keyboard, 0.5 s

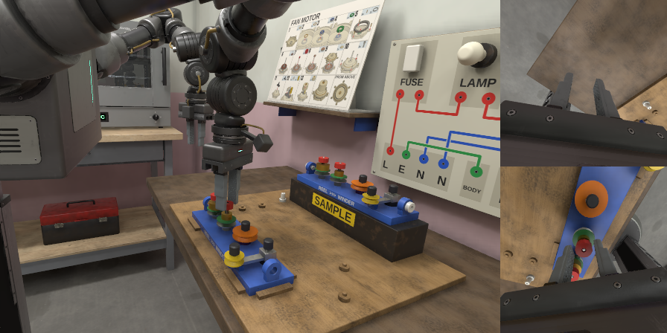R -35 225 574, -1 100 0, -49 0 -87, 33. L -166 181 968, 0 100 0, 83 0 -56, 33. Camera 316, 1 26 97, 100 -5 0

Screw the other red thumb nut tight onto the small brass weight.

R> f1 q59
